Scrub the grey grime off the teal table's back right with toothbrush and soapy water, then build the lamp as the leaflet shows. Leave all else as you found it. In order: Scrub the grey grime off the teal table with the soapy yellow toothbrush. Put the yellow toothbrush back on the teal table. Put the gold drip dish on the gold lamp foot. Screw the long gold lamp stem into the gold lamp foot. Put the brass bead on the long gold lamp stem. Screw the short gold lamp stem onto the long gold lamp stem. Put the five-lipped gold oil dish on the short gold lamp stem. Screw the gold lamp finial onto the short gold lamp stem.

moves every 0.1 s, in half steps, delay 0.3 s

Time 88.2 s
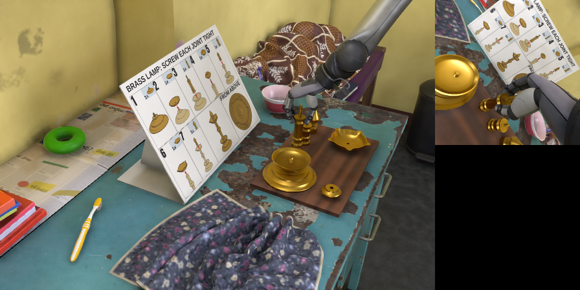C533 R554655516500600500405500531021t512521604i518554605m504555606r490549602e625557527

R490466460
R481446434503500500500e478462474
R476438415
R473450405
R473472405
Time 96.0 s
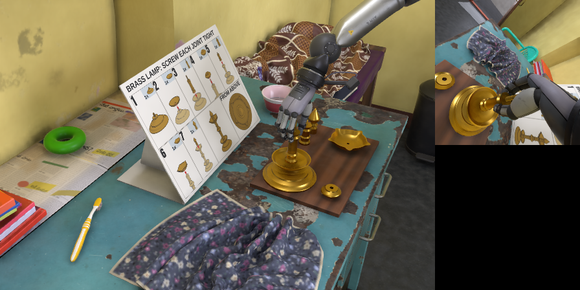C533 R548651492498600501434500425024t514520605i517557605m503556606r490550602e624569530

R500496497498360501500
R500498497498356501500
R500498497500356500500m500501500r500502500
R502498499502356499500t500501500r500507500
R500496497502356499500t499501500
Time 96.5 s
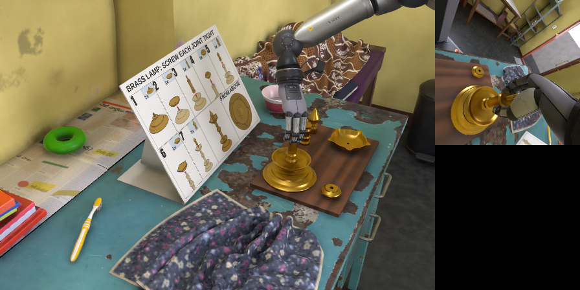C533 R548651492498600499521499402031t513517605i517560605m503560606r490554602e609575521

R500496500502356499500
R500496500503356498500t499501500
R498496501504358499500
R498496501504356502500
R498496501503356500500
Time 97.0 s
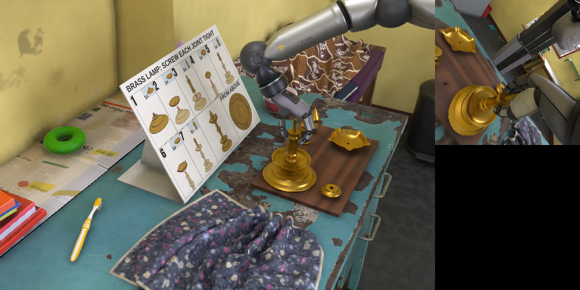C533 R548651492500600497596499473030t513518605i517560605m503561606r490561602e592579501

R498496501501356502500
R499496498501358502500
R500496497501358502500
R501498494500358500500
R501498494500358500500
